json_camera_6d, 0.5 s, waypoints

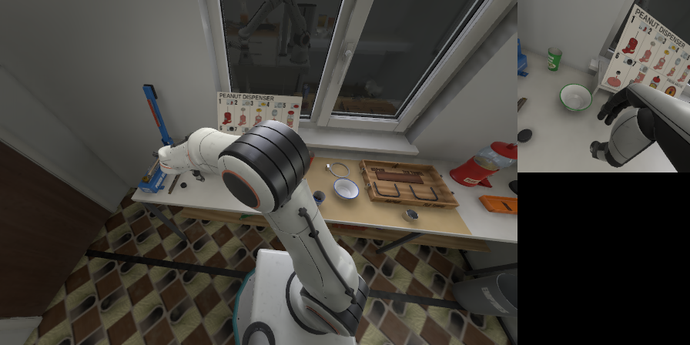R -251 3 833, -9 58 81, 43 -71 56, 48, tips 21 32 177, 34 101 178, 9 101 178, -14 57 94, -30 55 85. Base. Camera 1589, 0 -62 -79
{"arm": {"position": [-0.251, 0.003, 0.833], "rotation": [-0.900, -0.397, 0.180, 0.426, -0.714, 0.556], "gripper": 0.048, "thumb": [0.021, 0.032, 0.177], "index": [0.034, 0.101, 0.178], "middle": [0.009, 0.101, 0.178], "ring": [-0.014, 0.057, 0.094], "little": [-0.030, 0.055, 0.085]}, "base": [0.000, 0.000, 0.000]}

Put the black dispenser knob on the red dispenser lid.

{"arm": {"position": [-0.407, 0.039, 0.888], "rotation": [-0.958, -0.223, 0.183, 0.288, -0.753, 0.592], "gripper": 0.049, "thumb": [0.021, 0.032, 0.176], "index": [0.034, 0.102, 0.178], "middle": [0.009, 0.102, 0.178], "ring": [-0.013, 0.057, 0.094], "little": [-0.030, 0.055, 0.085]}, "base": [0.000, 0.000, 0.000]}
